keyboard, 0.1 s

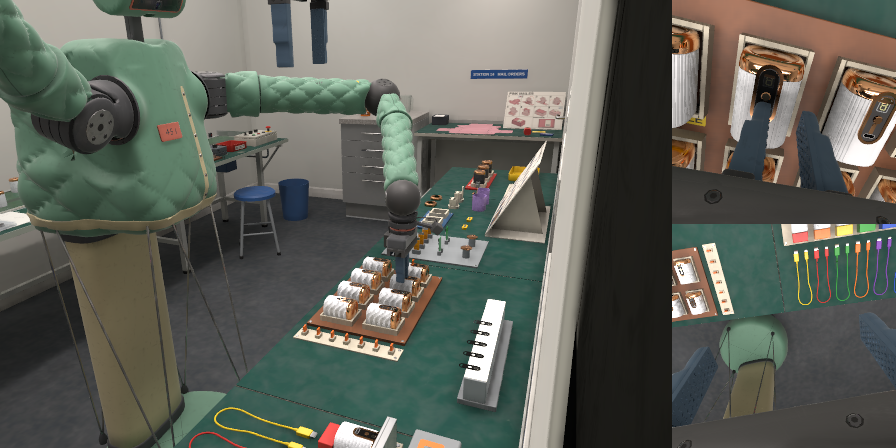R -45 8 720, 0 100 0, -33 0 -94, 110. L 153 554 1166, 1 100 0, -41 1 -91, 22. Camera 624, -1 33 94, 100 3 0

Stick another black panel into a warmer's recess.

L> x1
